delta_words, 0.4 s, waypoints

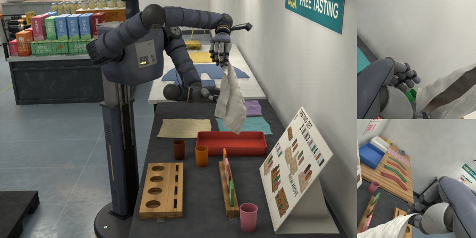R 164 372 1612, -7 90 -42, -15 -43 -89, 0, tips 15 40 125, 22 48 125, 4 48 126, -12 47 121, -28 49 109. L 165 532 1670, 74 17 -65, -66 0 -75, 51, tips 15 -14 124, 21 -80 126, 4 -80 125, -13 -80 122, -27 -82 109. Base. Camera 785, -1 35 94, 100 4 0

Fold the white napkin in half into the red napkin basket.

R right 0t502522491i498490496m501494496r500500500l500500500 L right 0 tipaway 0 open 1t499500500i500500500m500500500r500500500l500500500 B500500500
